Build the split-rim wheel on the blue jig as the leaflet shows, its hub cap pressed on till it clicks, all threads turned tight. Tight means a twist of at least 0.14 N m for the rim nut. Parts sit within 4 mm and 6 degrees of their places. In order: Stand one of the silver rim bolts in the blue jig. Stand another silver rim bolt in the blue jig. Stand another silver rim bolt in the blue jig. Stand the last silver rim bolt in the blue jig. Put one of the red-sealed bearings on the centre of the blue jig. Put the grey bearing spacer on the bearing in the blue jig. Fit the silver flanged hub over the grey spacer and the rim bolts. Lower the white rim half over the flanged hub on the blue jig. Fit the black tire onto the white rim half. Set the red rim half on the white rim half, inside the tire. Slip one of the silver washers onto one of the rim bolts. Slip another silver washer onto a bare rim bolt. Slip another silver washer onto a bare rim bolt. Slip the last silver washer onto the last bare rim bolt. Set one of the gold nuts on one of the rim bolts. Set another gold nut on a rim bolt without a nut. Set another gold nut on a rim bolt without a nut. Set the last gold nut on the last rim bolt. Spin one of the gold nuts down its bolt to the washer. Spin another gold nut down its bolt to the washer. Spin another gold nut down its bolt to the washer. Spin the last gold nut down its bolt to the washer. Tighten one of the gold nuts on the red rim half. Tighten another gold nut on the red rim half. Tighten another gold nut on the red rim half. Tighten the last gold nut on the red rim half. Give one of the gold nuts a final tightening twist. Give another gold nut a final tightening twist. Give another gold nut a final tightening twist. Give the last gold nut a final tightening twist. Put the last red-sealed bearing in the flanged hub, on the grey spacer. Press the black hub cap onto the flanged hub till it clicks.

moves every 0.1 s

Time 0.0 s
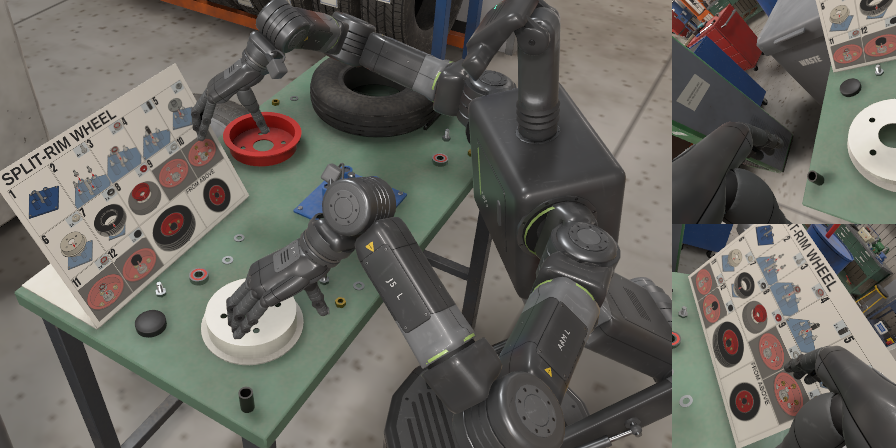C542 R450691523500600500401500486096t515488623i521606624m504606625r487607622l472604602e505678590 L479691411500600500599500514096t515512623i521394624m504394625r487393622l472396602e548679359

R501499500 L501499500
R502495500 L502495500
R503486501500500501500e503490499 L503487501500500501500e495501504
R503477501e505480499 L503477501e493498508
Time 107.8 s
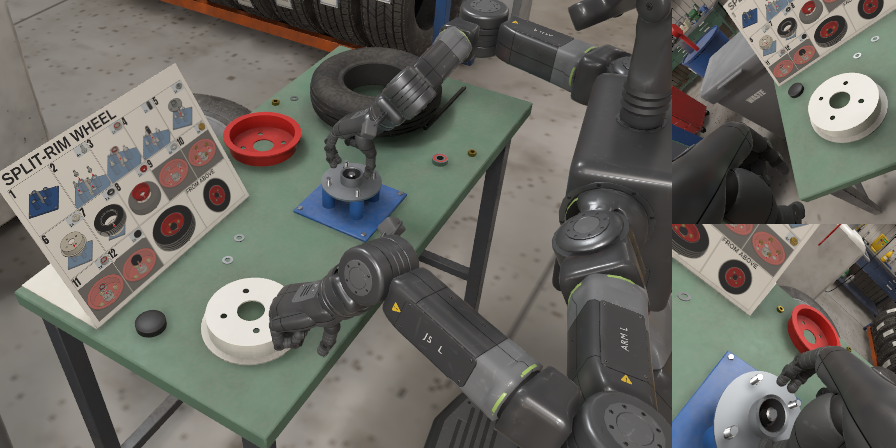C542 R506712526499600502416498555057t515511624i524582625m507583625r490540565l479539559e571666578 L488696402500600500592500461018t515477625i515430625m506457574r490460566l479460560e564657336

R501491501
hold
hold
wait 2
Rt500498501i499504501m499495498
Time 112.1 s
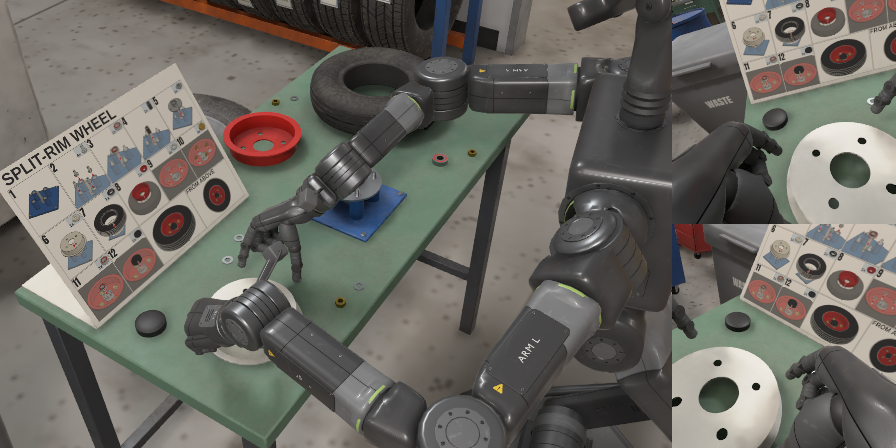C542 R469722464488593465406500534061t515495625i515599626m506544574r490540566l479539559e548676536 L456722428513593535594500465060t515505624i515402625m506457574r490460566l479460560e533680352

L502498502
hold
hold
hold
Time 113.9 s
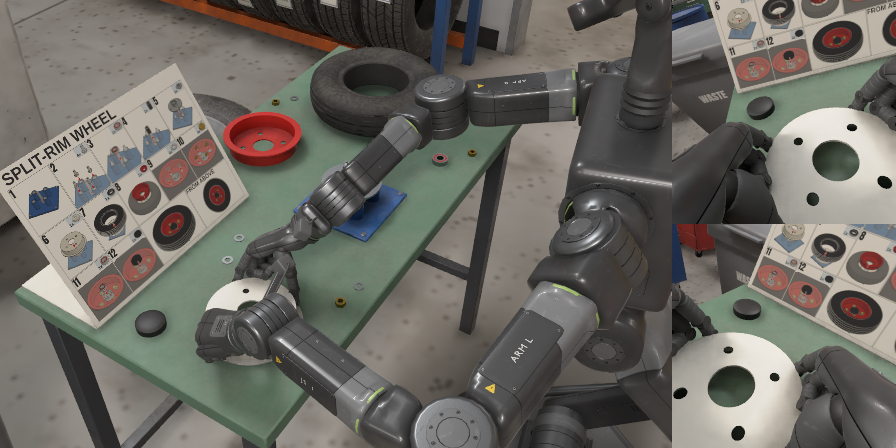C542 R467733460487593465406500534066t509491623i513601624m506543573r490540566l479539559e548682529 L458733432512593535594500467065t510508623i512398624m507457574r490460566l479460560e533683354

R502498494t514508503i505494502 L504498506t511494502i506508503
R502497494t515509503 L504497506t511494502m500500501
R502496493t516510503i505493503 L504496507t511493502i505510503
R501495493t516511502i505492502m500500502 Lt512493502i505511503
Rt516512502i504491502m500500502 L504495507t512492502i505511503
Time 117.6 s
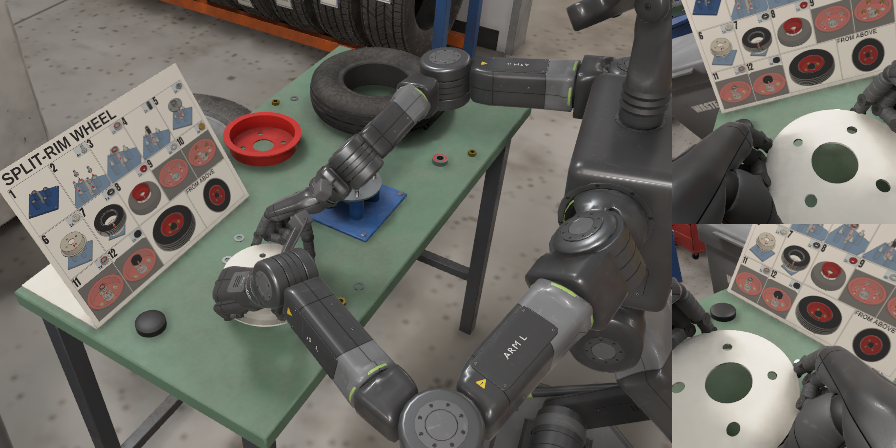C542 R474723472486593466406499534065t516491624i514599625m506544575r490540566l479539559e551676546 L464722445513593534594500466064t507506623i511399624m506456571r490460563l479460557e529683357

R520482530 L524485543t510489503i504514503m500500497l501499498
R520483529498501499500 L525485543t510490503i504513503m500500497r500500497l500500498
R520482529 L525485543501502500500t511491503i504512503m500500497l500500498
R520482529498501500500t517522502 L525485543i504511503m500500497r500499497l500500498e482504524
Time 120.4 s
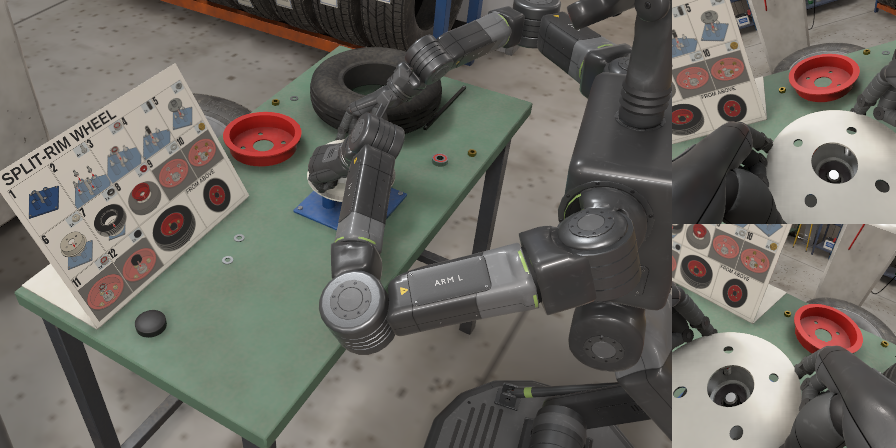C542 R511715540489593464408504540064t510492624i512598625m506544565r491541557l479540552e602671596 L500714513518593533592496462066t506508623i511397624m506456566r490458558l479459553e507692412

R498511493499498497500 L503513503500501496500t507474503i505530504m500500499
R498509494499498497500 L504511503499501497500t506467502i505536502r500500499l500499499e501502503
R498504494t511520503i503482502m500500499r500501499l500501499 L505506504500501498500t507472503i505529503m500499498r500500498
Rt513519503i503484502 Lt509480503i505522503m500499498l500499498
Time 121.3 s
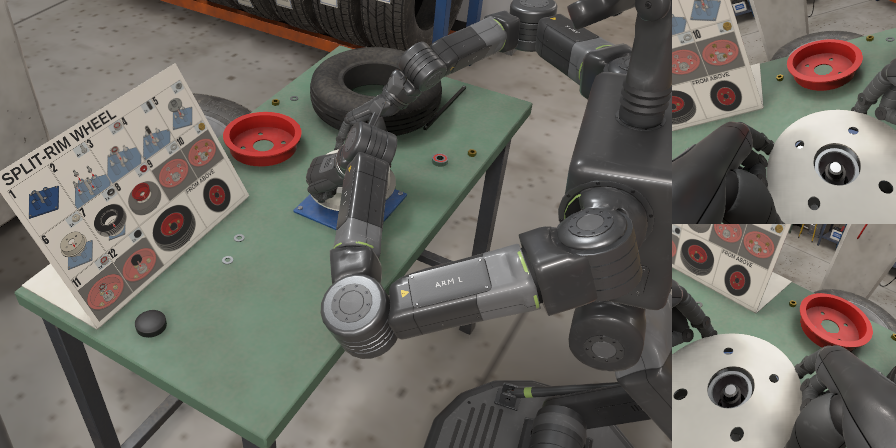C542 R511719540493593464408508538065t509492623i511598625m506545563r490543556l478542551e601672595 L500719513522592532592491463060t504504624i511401625m506455563r490457556l478458551e508694412

R499501492497501500500t511509503i503493502m500500501r500499501l500500501 L504500503499502500500t510489503i503514503
R500500492t511509503i503493502 L506499503t511485503i504517503
R502498492t512511503i503491502 L508499502t511484503i504519503
R503498492t514514503i503489502 L509499502t511484503
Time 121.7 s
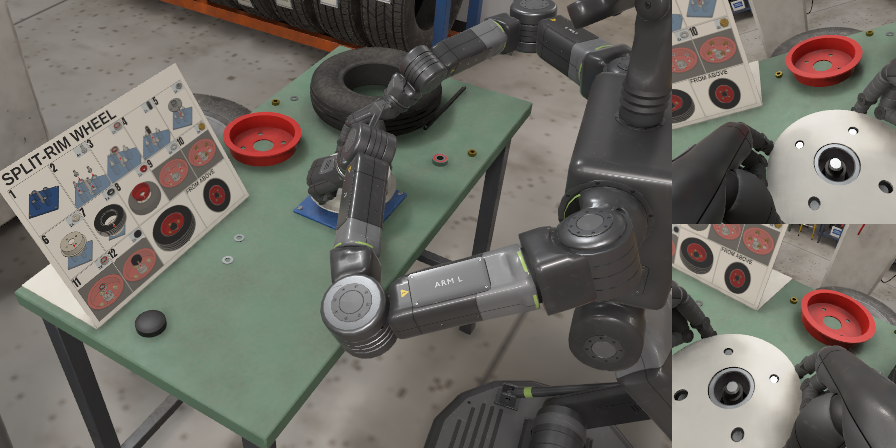C542 R511721539493592462408509539065t508492623i511599625m506545564r490542557l478542552e601673595 L500720512522593530592490462060t505503624i511402625m506455563r490457556l478458551e508694412

R502498492500500501500t514515503i503488502m500500499 L508498502501501501500
R500498493500500503500r500501499l501500499 L506498503502501503500t511485503i504517503
R499497493501500504500t513512503i502489502 L505498504503501504500
R498497493501500505500t511510503i502492502 L504498504503501504500t511487503i504516503
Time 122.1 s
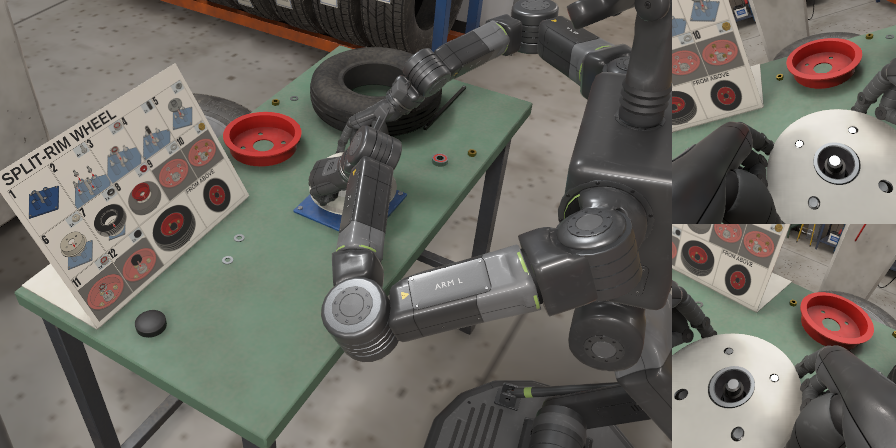C542 R511721539490593463408505539065t509492623i511599625m506545563r490543556l478542551e602674596 L500720512518593532592495462060t505503624i511401625m506455563r490457556l478458551e508695411

R498499494501500505500t511508503i503493502m500500501r500500501l500500501 L504499504503501504500
R498501494t510507503i503494502m500500502r500499502 L504501504502501504500t511487503i503515503
R499501493500500502500t511509503i503493502m500500503l500499502 L504502504
R499499493t513513503i503489502m500500501
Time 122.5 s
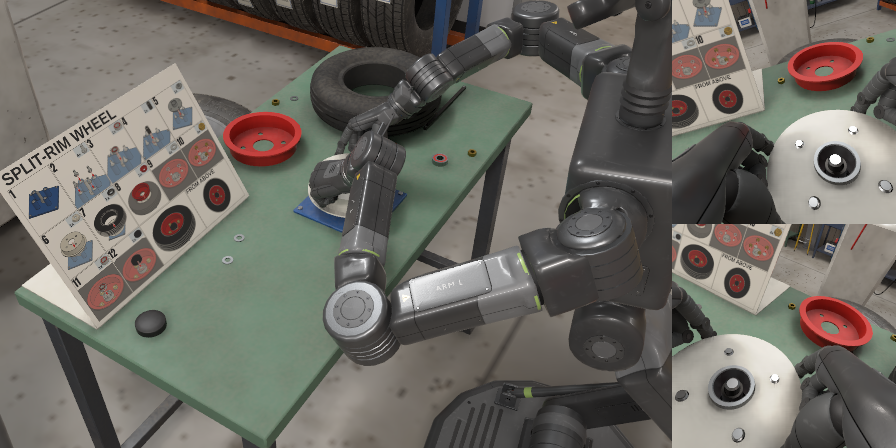C542 R511723539486592464408501539066t508491623i511600624m506545565r490542558l478541553e603675596 L500722513514593532593499462059t505503624i511402625m506455563r490457556l478458551e509696410

Rt515518504i504484503r499500500l501500500
Rt515520504i504482503m500500498r499501499 Lt511486503i504515503
Rt514518504i503484503r500501498l500501498
Rt513516504i503486503 L505497504502501500500t511485503i504516503
R498498493500499500500t513515503i503487502 L505500504503501499500i504518503
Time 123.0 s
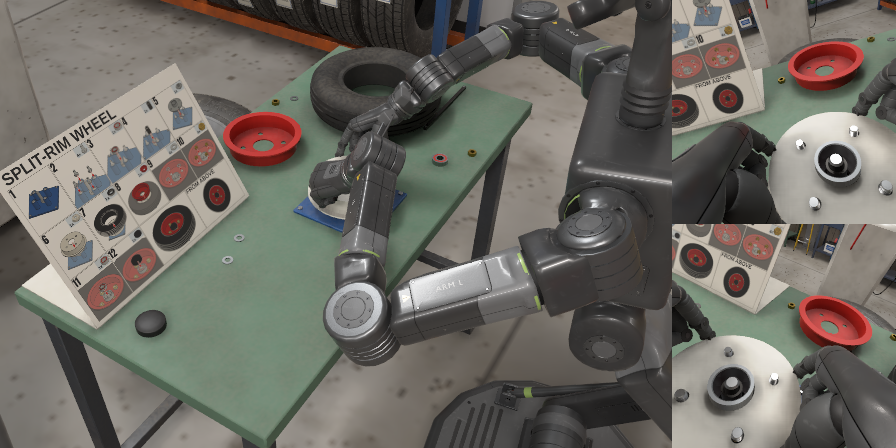C542 R511723539486593465408501539065t510492624i511599625m506545564r490543557l478542551e603676596 L500722513514594532593499462059t505502624i511402625m506455563r490457556l478458551e509696410

R498500492501499499500t514516503i503486502 L505503503503501498500t511484503
R498499492t515519504i503484503 L504502503i504519502
R498497492t515518504i503485503m500501499 Li504518502
Rt513515503i502488502
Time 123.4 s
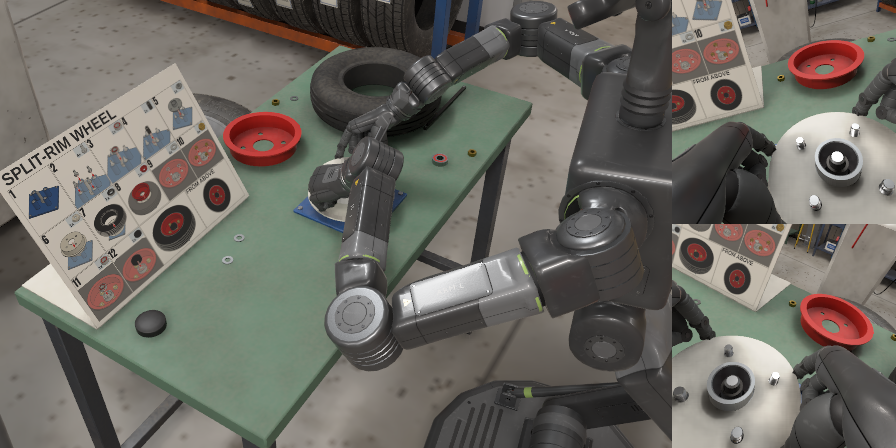C542 R511724539488593466408502539065t510491624i511598625m506545563r490543556l478542551e602676595 L500724512516593534593498463058t505503624i511403625m506455563r490457556l478458551e509697409

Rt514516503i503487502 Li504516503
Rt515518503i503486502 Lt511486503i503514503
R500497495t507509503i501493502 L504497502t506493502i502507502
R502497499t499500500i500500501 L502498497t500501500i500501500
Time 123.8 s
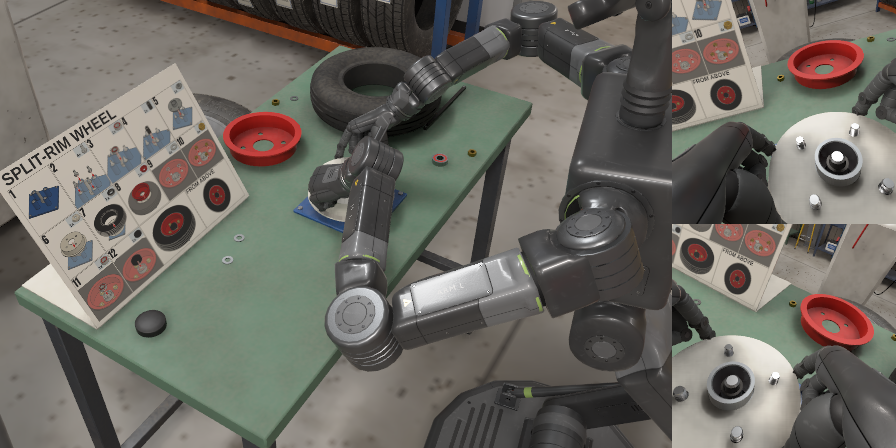C542 R511724539488593466408502538066t510491623i511599625m506546563r490543556l478542551e602676595 L500724512516593534593498462059t505503624i511402625m506455563r490457556l478458551e509697409

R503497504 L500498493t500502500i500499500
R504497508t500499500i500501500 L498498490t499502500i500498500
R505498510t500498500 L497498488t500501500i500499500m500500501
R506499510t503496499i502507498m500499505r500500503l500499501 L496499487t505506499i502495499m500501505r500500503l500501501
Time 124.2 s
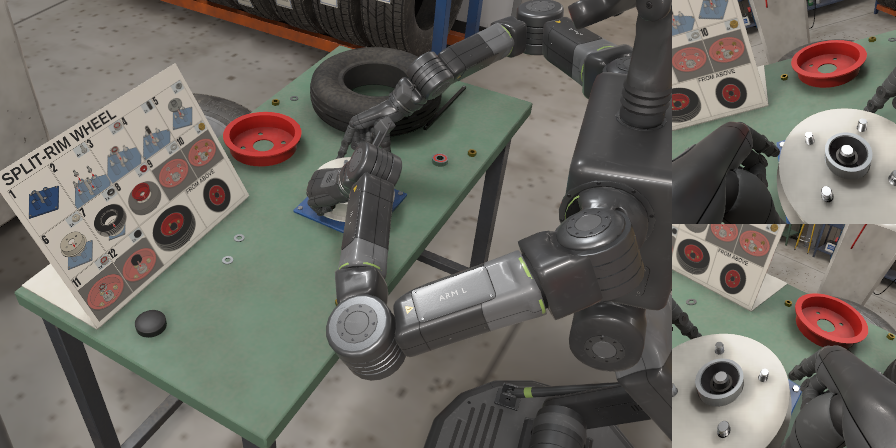C542 R512723542487593465408502538068t510490623i511600625m506546563r490543556l478542551e605675596 L499723509516592535592498462061t505505624i511401625m506455563r490457556l478458551e510697405

R504499508t504497500i503506499m500498507r500499504l501498505 L496499490t507507499i503494498m500502507r500502506l501502505
Ri503505499m500498507r500496505l500499504 Lt507506499i503495499m500501507r500501504l500502504
Rt502500500m500500506r500498505l501498504 Lm500500506r500502505l500501506
R501499499t502501500m500500504r500500504l501498503 Lt503501500i501497499l500501504
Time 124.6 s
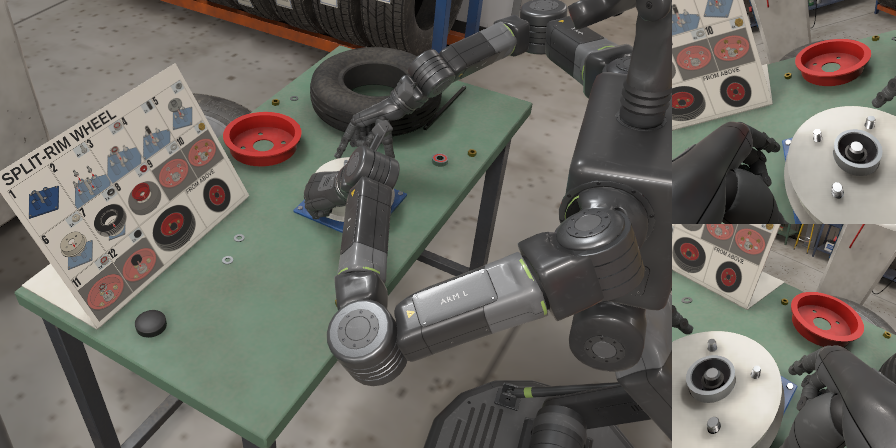C542 R513723544487593465408502538072t514488623i514606623m506544572r490540563l478539556e607675597 L498723507516592535592498462070t513512623i514396624m506457573r490459563l478460557e510697403

Ri501500500m500500503r500501503l501499503 Lt502501500r500502503l501501503
Rt501500500r500500502 Lm500500501r500500502
Rr500500502 Ll500500501
Rl500500501 L501499498
Rr500500501
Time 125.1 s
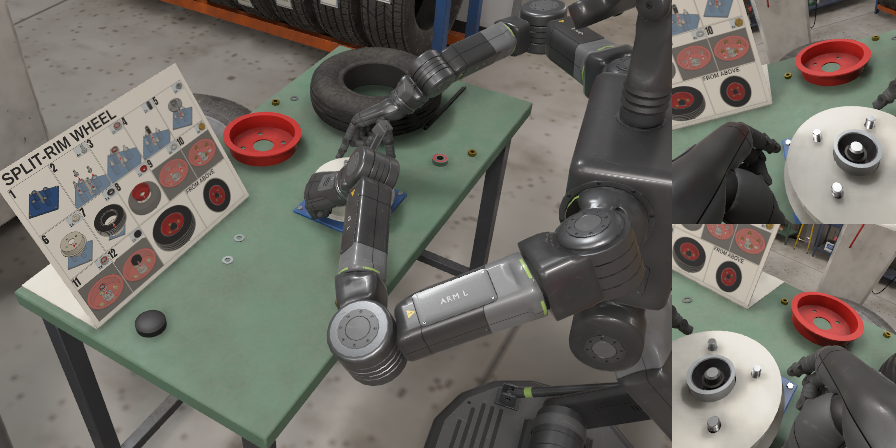C542 R513723544487593465408502538071t515488623i515603624m506543574r490541566l479539559e608675597 L498723507516592535592498462070t515512623i515397625m506456574r490460566l478461559e510697403

R501498498 L500499498
hold
hold
hold
hold
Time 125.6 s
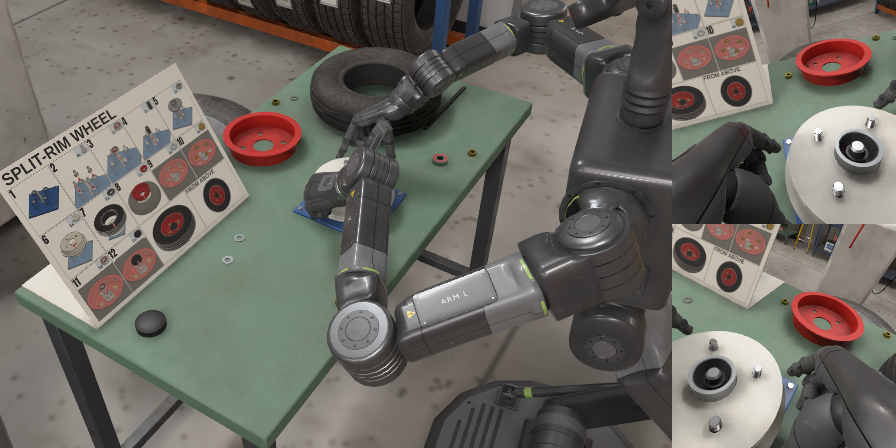C542 R513723544487593465408502538071t515488623i515603624m506543574r490541566l479538559e607675597 L498723506516592535592498462070t515512623i515397625m506456574r490460566l478461560e510697402

R500481499 L501481499e495488502
R500464499 L501464499
R501456500 L501456499
R502460499 L502461499
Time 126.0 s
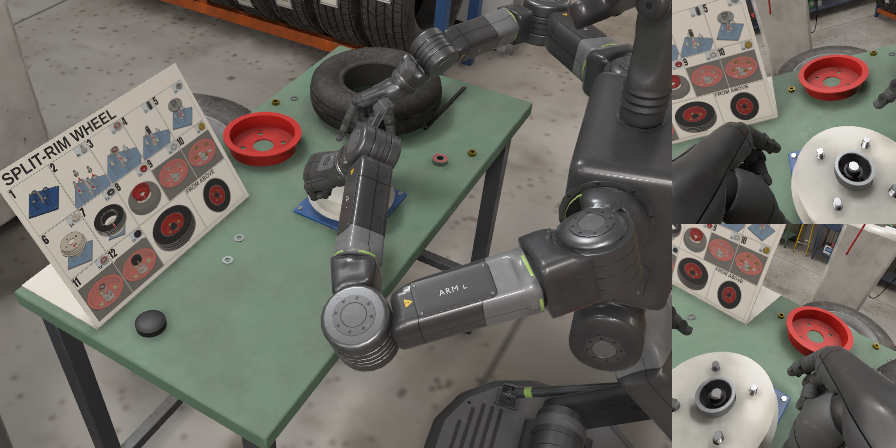C542 R513710544487593465408502538071t515488623i515604624m506543574r490541566l479538559e607670597 L498710506516592535592499462070t515512623i515397625m506456574r490460566l478461560e507691404

R501476499 L501475499
R500490499 L500490499
hold
hold
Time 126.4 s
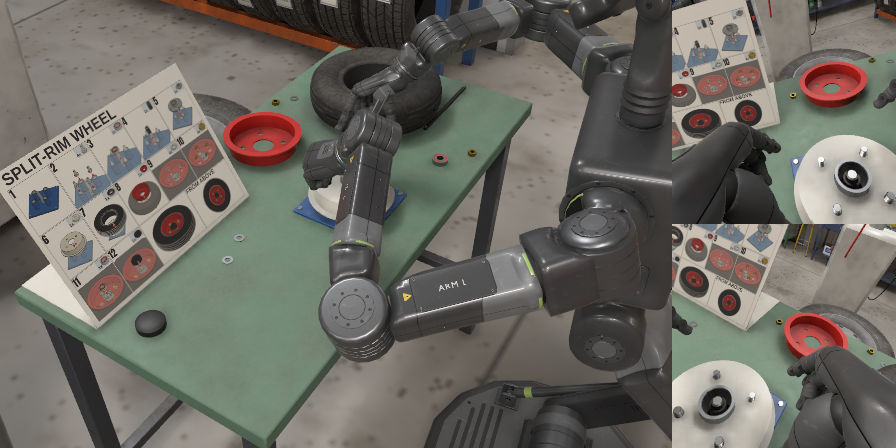C542 R513706544488593465408502538071t515488623i515604624m506543574r490541566l479538559e607668597 L498706506516592535592498462070t515512623i515397625m506456574r490460566l478461560e506688405

hold
B501499498
B507495489
B516488473
B526479457
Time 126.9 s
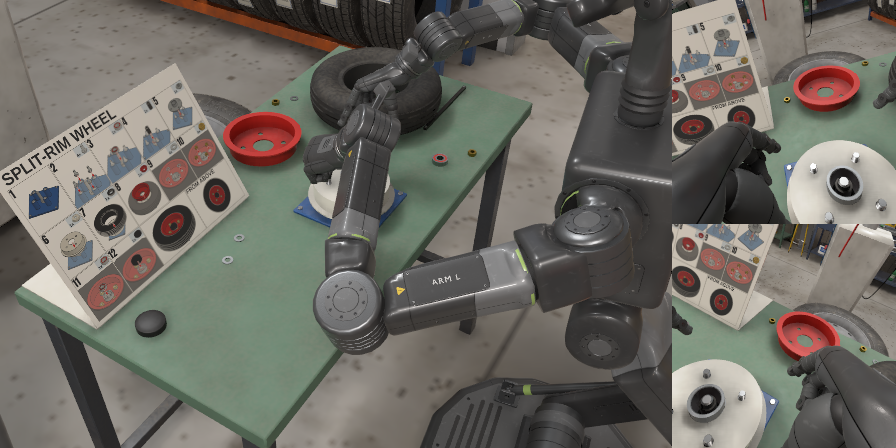C542 R515705550486593466409501542071t515488623i515604624m506543574r490541566l479538559e610668601 L498705513517592535591499458070t515512623i515397625m506456574r490460566l478461560e502688413

B533472444
B537468436
B537469436
R502498498 B535471440
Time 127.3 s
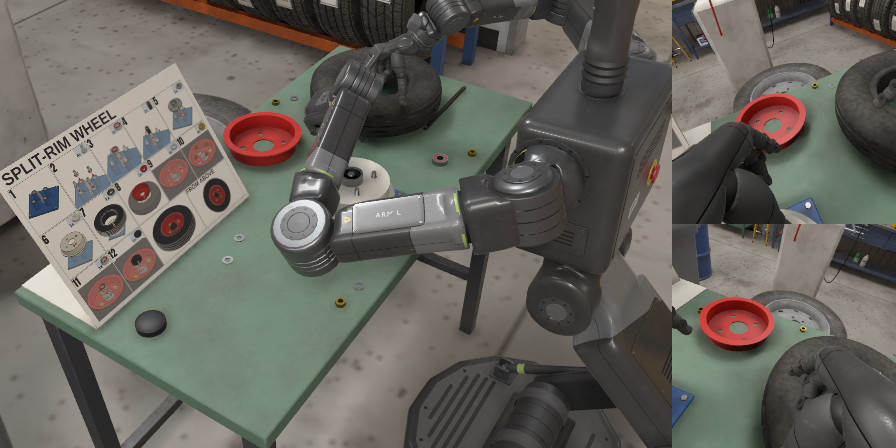C542 R523706586480593469418502558071t515488623i515604624m506543574r490541566l479538559e626668617 L500706553524592530582498442070t515512623i515397625m506456574r490460566l478461560e487688452

B528477452
B519484466
B509492483
hold
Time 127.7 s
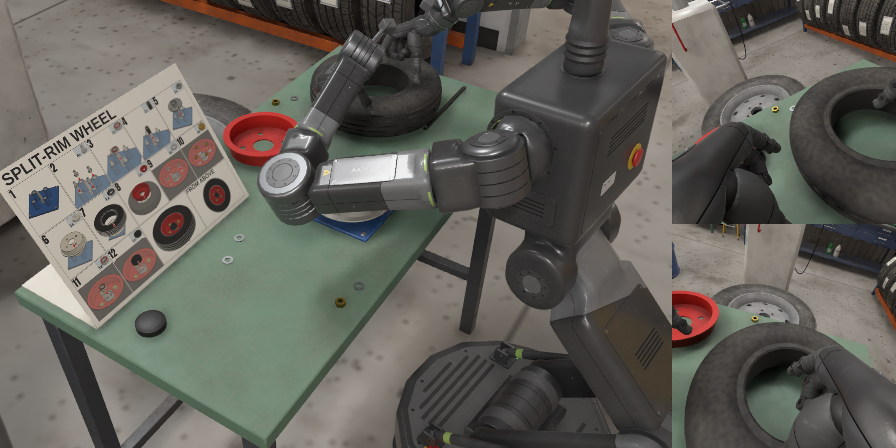C542 R532706606477593471425502566071t515488623i515604624m506543574r490541566l479538559e638668625 L505706575526592527575498434070t515512623i515397625m506456574r490460566l478461560e481688475

hold
hold
hold
hold
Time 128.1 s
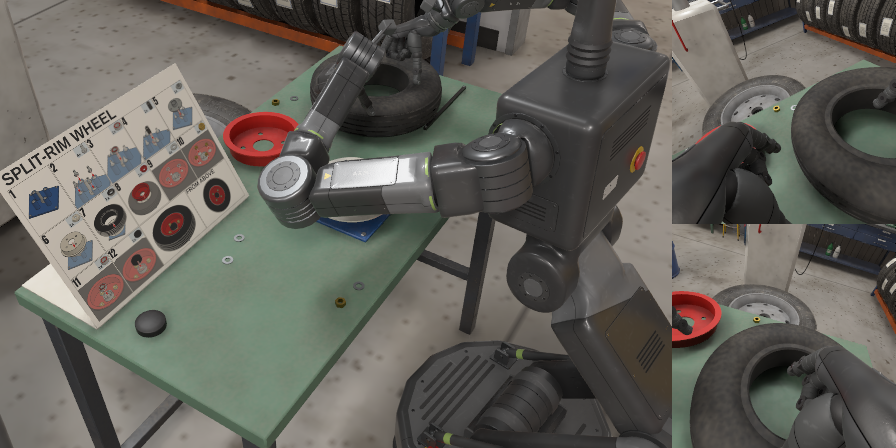C542 R532706604477593471425502566071t515488623i515604624m506543574r490541566l479538559e637668625 L505706573526592528575498434070t515512623i515397625m506456574r490460566l478461560e481688475

hold
hold
hold
hold
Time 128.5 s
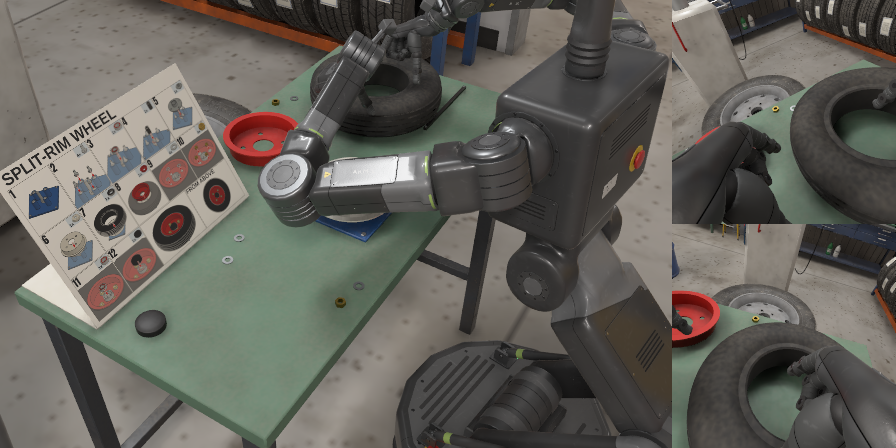C542 R532706605477593471425502566071t515488623i515604624m506543574r490541566l479538559e638668625 L505706574526592528575498434070t515512623i515397625m506456574r490460566l478461560e481688475

hold
hold
hold
R505496513499500501500t500502501i500499500 L498495501501500499500t500499500
R511493529498499503500t500503501 L496493503502499499500t500498501i500499500
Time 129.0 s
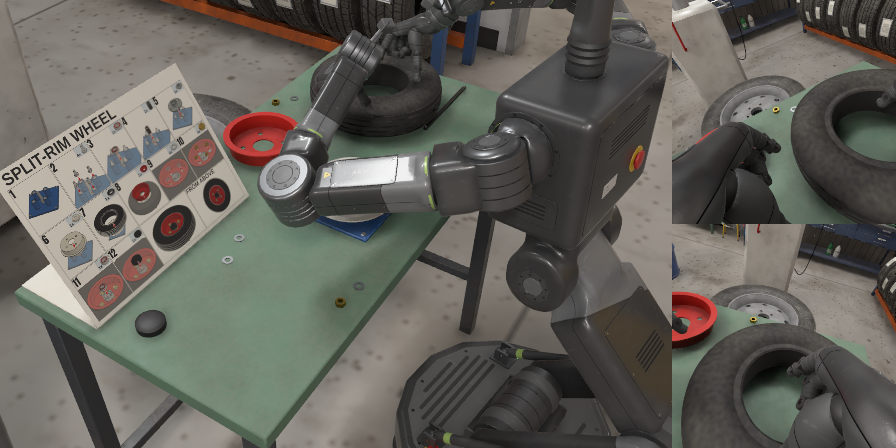C542 R533705608476592470425502566069t515489623i515602625m506543574r490541566l479538559e639668625 L504705574527592529575498434069t515511623i515397625m506456574r490460566l478461560e481688475

R516498543496499504500 L494498507503499498500
R518505550496498504500t500503501i500501500 L492507510504499497500t500497501i500501500
R519508553496498504500 L489511511505498497500
R519508553496498505500t500503501i500500499 L488511511505498497500t500497501i500503501
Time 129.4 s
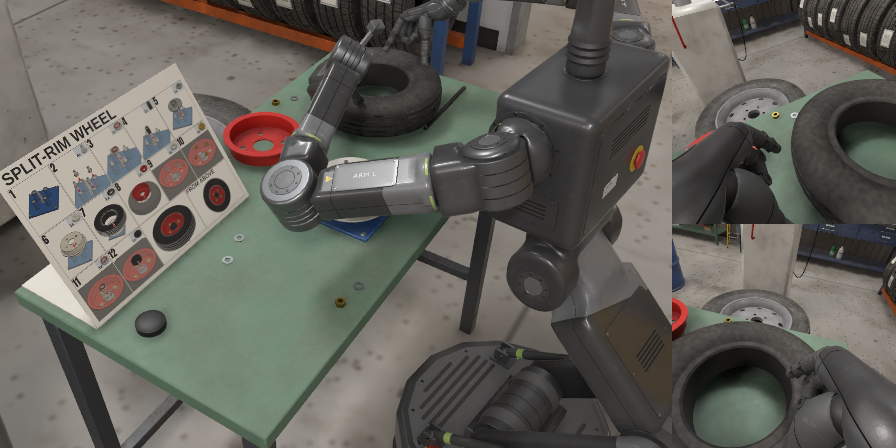C542 R540707629472589464423501563065t515492624i515601625m506543574r490541566l479538559e650670623 L501708579530589534577499436066t515508624i515398625m506456574r490460566l478461560e482691475

R519508553496499505500t500506501i500496501l500501500 L489511510505498497500
R518509551496499505500t500501500i500499500 L490511510505498497500t500497500i500503500
R516512543497499504500t500502501i500496501 L490511510505498497500t500496501i500505501
R512515532498499503500t500508502i500489502m500500498r500500498l500500498 L491510509505499497500t500487502i501514502m500500498r500500498l501499498
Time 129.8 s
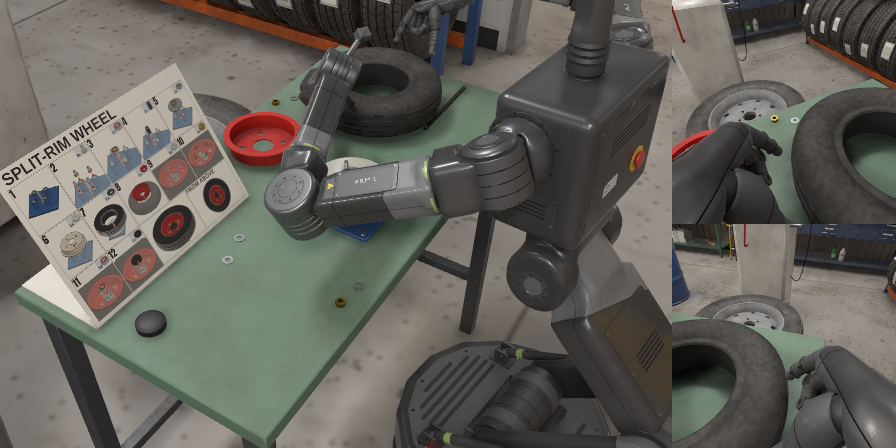C542 R546711648467585458422500562060t515495625i515597626m506543574r490541566l478539559e654673622 L497712584533586540578499438060t515505625i515402626m506456574r490460566l478461560e483695474

R506510517t500501500i500499500m500500501r500499500l501500500 L494506505503499498500t500499500i500502500m500500501r499500500l501500500
Rt500505501i500496501m500500499r500500499l501500500 Lt500492501i500508501m500500499r500500499l500500499
R500499498500500500500t500511501i500491501m500500497r500500497l500501498 Lt500506498i500492498m500500501r500500501l500500501
Rt500515501i500485501l500500497 Li500493499r500500501l500500501
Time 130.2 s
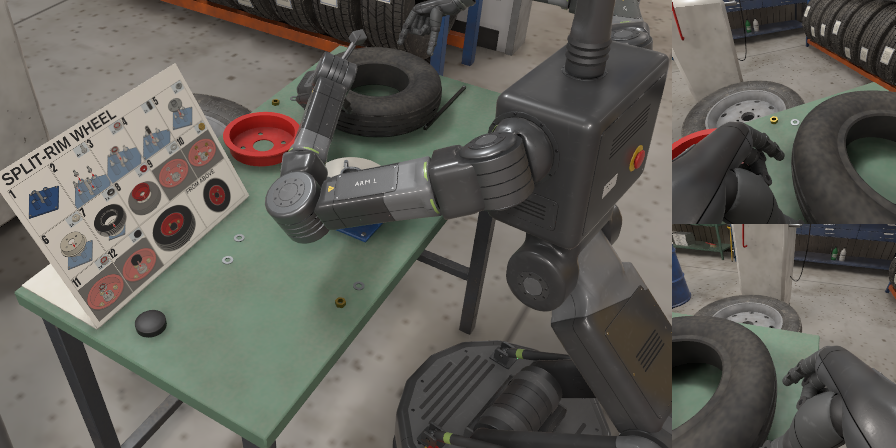C542 R548714652466584457421500562044t515506627i515586628m506543571r490540563l479540557e653675622 L495714585534584542579500438054t515500625i515406626m506456574r490460565l479461559e484697474

Rm500500497r500500497l500500498
R500506498t500504500i500496500m500500497r500500497l501501498 L500506499
R500519498t500483497i500519497m500500504r499501503l500500503e499503500 L500520499
R500530497r500500505l500500503 L501531499501500500500
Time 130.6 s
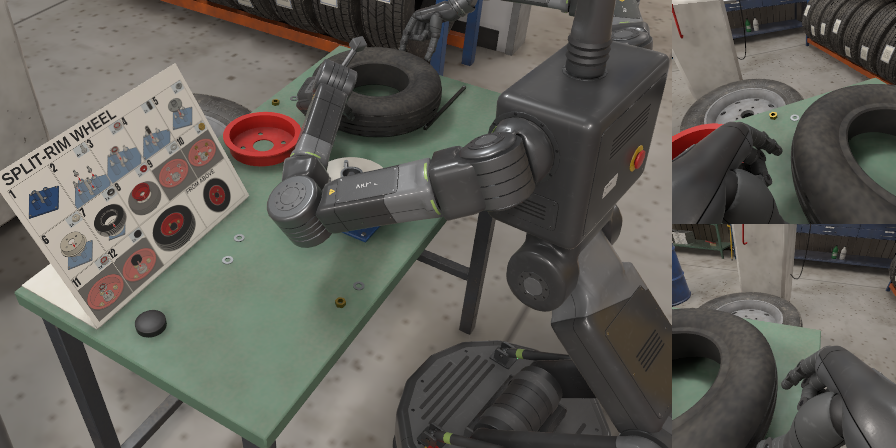C542 R548720652467584457421500562047t515504626i515590627m506543571r490541563l479540557e653676622 L496720585534584542579500438060t515505624i515402626m506456574r490460566l479461560e484699474

R499532497i500515498 L501534499
R498528495l500500501 L502528500e505512497
R497520494t500498500 L504521503e504507502
R495511492l500499501 L506511506
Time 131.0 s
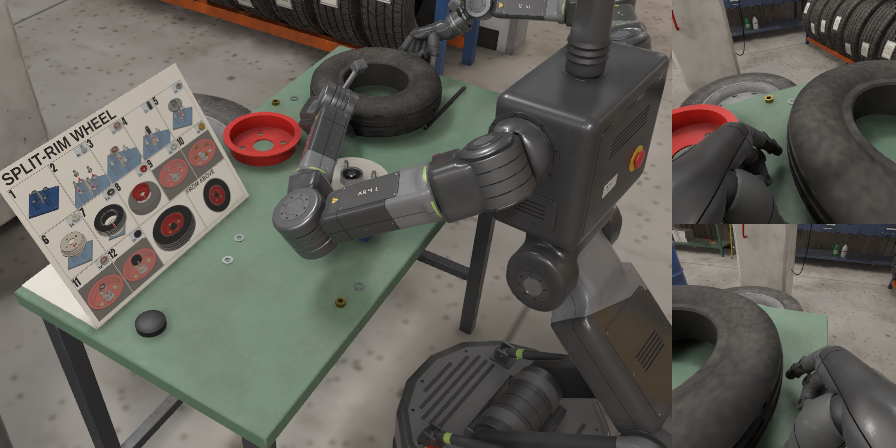C542 R547731650466584457421500562061t515495624i515599626m506543574r491540566l479540559e652679622 L497731587534584543579500438060t515505624i515402626m506456574r490460566l479461560e487704472

R494504489 L508504508
R492499488 L508500509
R491497487 L509499510
R490498486 L510498510
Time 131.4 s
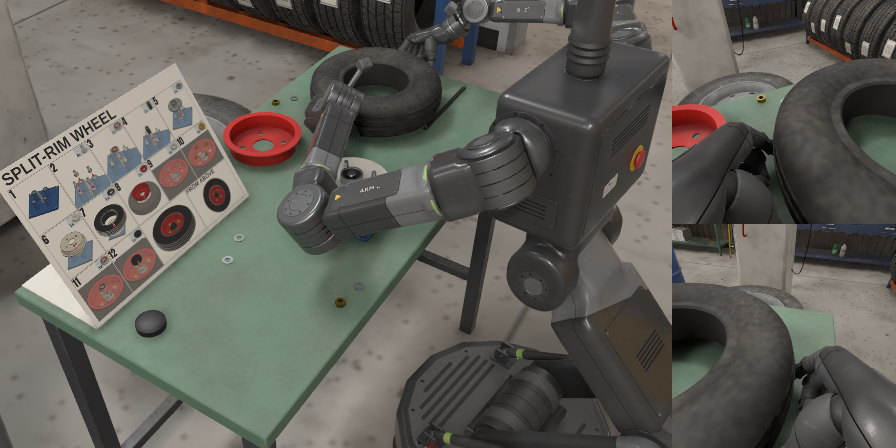C542 R545731647466584458422500562062t511495624i511599625m506543574r491540566l478539560e651679622 L499731590533584543579500439061t511506623i512402625m506456574r490460566l479461560e488705476

R488499483 L512499512t504499501
R487499483t506501501i505499501 L512499512t507499501i505499500
R488499484t508501501i506498501 L512499510t510498502
Rt510501501i507498501 Lt512497502i507499500
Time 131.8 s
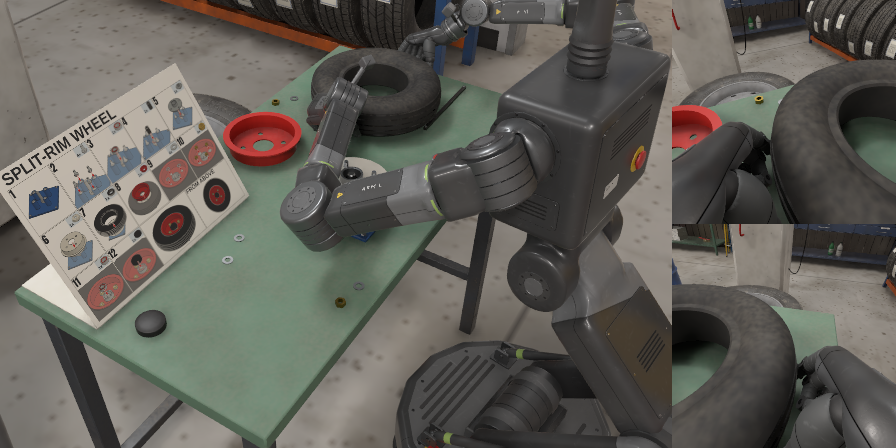C542 R544731646466584459423500564062t508495624i511599625m506543574r491540566l478539560e651679622 L500731592532584543580500440063t507507623i511402625m506456574r490460566l479461560e489706479

Rt512501501i508498501 Lt514496502
Rt514501501i509498501 Lt515496502i508499501
Rt514501501 Lt516496502i509499501
R491498488t515501501i510498501 L509497506t517496502i509499502
R491496488t515501501i510498502 L509496506t517495501i509499501
